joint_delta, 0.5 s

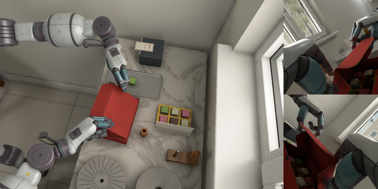R joints 58 19 -88 101 -28 -35 68, 584 288 916, 54 43 -72, 35 67 66, 18, tips 22 32 154, 22 85 155, 9 55 93. L joints 5 38 21 92 105 -66 -70, 576 482 934, 41 -43 -80, -57 57 -60, 18, tips 21 -31 153, 23 -85 155, 8 -54 93. Torso joints 554. Base. Camera 766 41 1792, -10 45 -89, 95 31 5

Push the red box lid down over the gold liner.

Rt500500500i500499500m500500500 L415426564645503628741499t500500500i500500500m500500500
